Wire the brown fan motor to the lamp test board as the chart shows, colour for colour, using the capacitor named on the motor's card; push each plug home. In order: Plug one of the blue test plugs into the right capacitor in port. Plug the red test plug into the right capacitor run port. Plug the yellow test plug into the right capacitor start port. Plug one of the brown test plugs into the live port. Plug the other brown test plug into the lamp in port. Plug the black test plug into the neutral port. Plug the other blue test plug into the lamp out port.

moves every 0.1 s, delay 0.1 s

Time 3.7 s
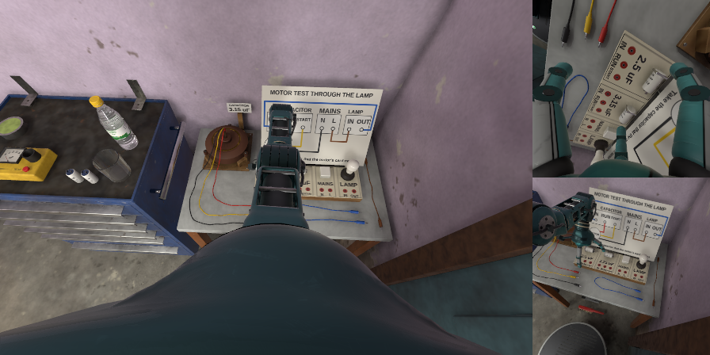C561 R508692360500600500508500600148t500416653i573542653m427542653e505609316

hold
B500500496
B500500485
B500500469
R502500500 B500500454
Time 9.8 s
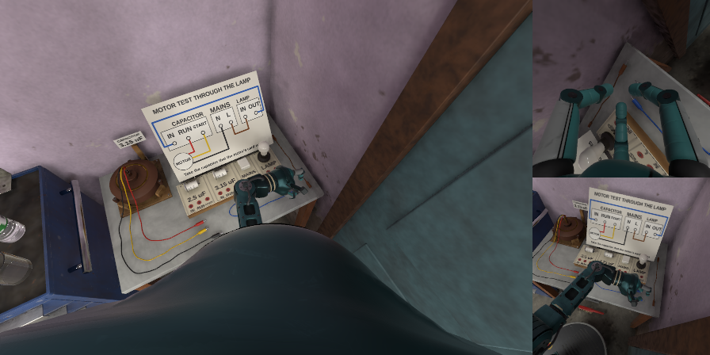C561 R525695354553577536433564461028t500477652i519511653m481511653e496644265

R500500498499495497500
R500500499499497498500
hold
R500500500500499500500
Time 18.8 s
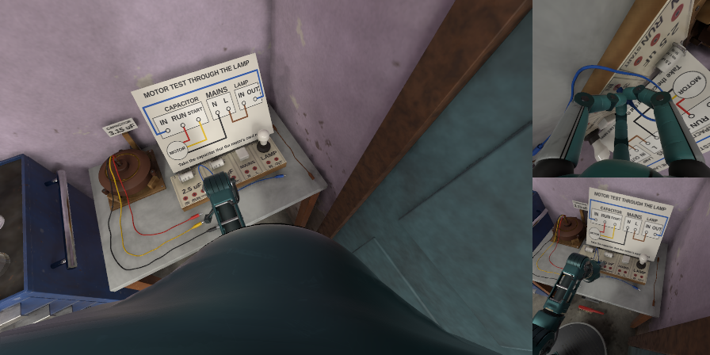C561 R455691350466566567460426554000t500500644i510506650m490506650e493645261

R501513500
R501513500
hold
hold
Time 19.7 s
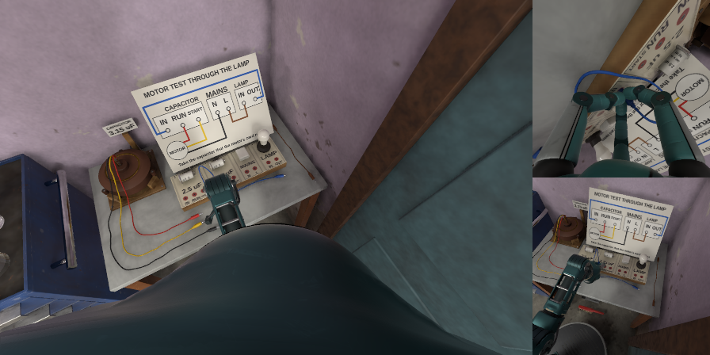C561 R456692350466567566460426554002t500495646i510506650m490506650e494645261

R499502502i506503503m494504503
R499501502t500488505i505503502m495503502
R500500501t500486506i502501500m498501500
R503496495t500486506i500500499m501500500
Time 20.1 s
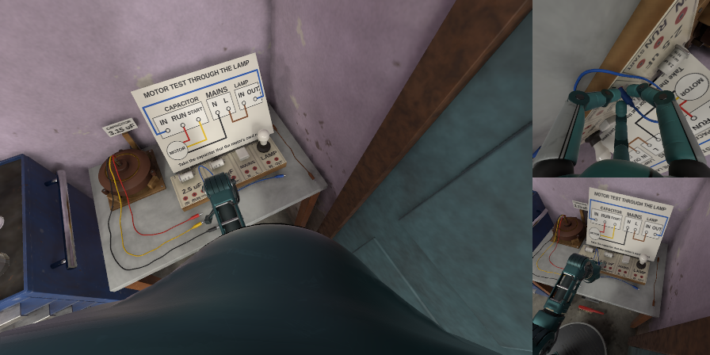C561 R455692350466567566460426554016t500490649i516509653m484509653e493645261

R506489489t500486506i499499499
R509478484499500500500t500487505
R509468483500499499500t500488503i502501500m498501500
R505466480502493493500t500497499i505503500m495503500
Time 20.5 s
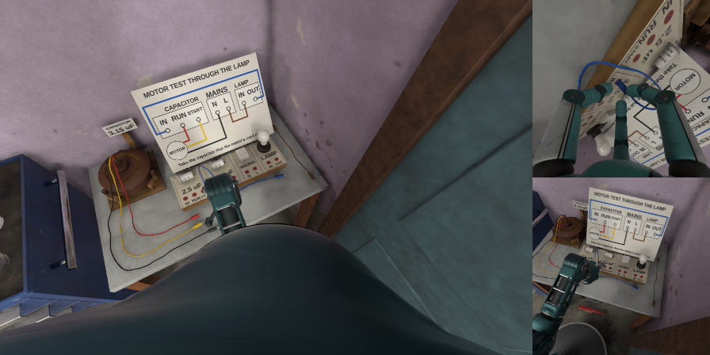C561 R458685345466568565460427555024t500475655i516509652m485509653e495646257

R498471477504485484500t500502497
R491486478505479478500t500504497
R485500483505476475500
R481509486504475473500t500501500
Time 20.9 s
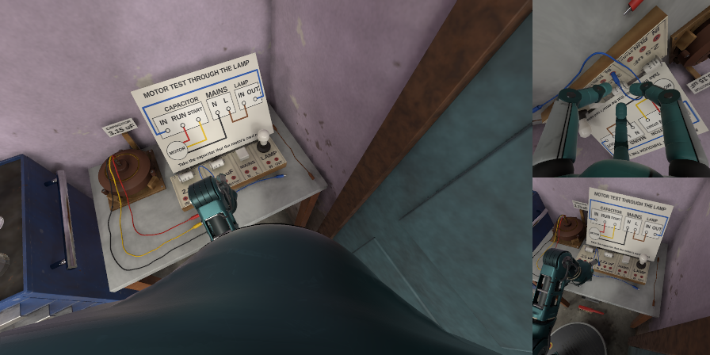C561 R457676336468572562433437539031t500475653i520512652m480512653e495646254

R480512488503476472500
R479513487502477472500
R479513487501477472500
R479511486500477472500
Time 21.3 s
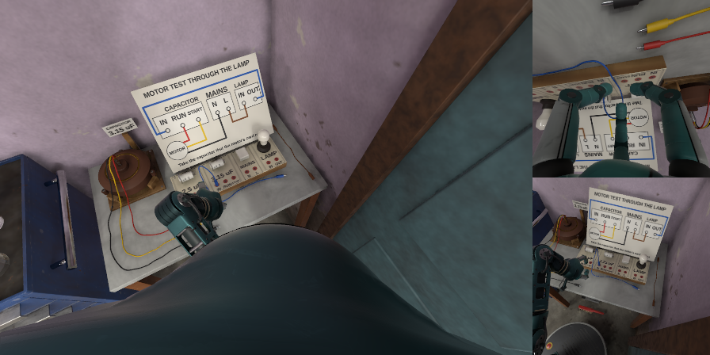C561 R449681330478580555406468509031t500476653i521512652m480512653e491646255

R479511485500478472500
R479510485499479471500
R479509484499480470500
R480508484499481470500
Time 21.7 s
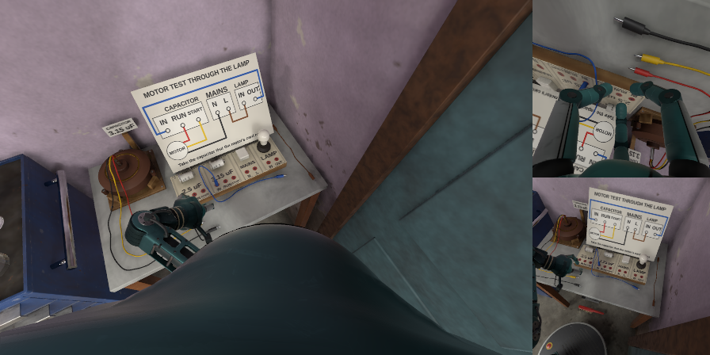C561 R441686324497586551403509478031t500476653i521512652m480512653e483644257

R480508485499481470500
R481509489498482469500
R483510493497483470500
R487511500497485474500
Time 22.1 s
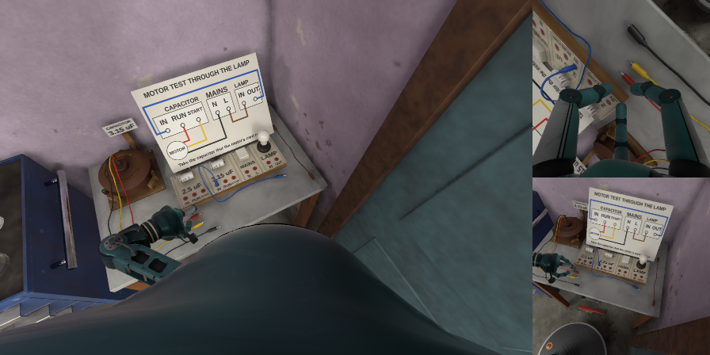C561 R433689319521583551425548454031t500476653i521512652m480512653e471641257

R491512505497486478500
R494511508497489484500
R496509507498492489500
R498507506498495493500
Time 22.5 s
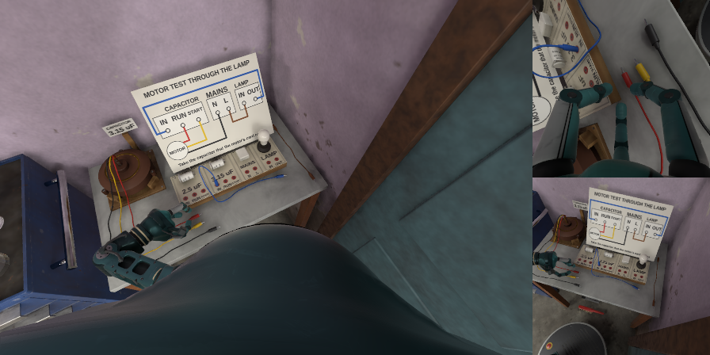C561 R430693321535577553451564441031t500476653i521512652m480512653e459635259

R500505503499496496500
hold
hold
R500499500500500500500
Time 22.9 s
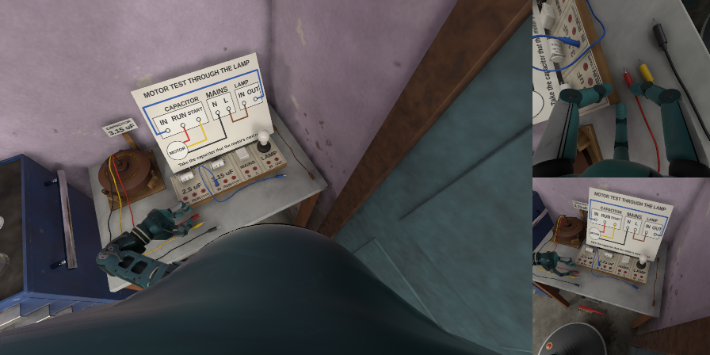C561 R430695322537575554457566438031t500476653i521512652m480512653e457634260

hold
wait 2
R499504501
R499508502
R500510501
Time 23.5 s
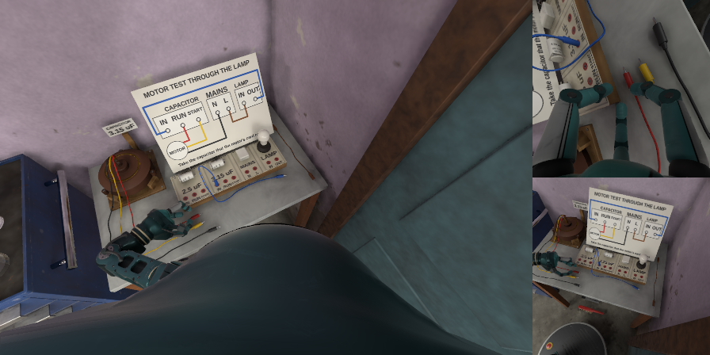C561 R430696322537575554457566438031t500476653i521512652m480512653e456633261

R500509500
R501507500
R502505500
R505503501
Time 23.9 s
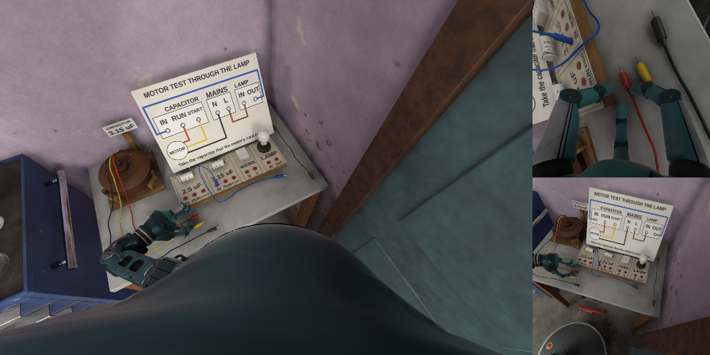C561 R430699322537575554457566438031t500476653i521512652m480512653e453631262

R508501502
R510501503
R511501503
R509501503m499501500
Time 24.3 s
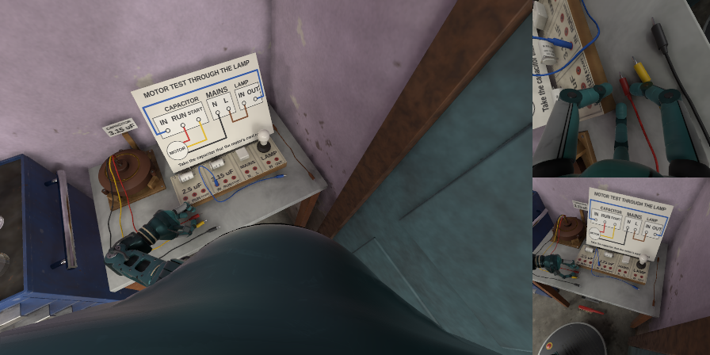C561 R433699323537575554457566438031t500476653i520512652m480512653e456633262

R508502503t500504500i498499501m502499500
R504503502t500509500i494496501m507496500
Rt500513499i490494500m510494500
R500504500t500503499i497498499m503498499
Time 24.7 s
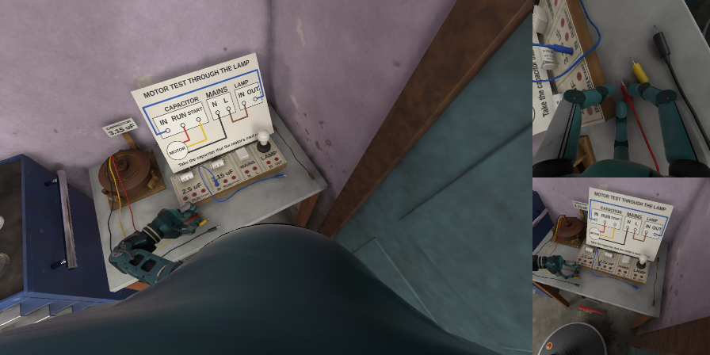C561 R435700324537575554457566438020t500482653i516509653m484509652e459635261

R499504499t500509495i488493493m512493493
Rt500515491i480488486m520488486
Rt500521487i474485480m526485480
R500502499t500514491
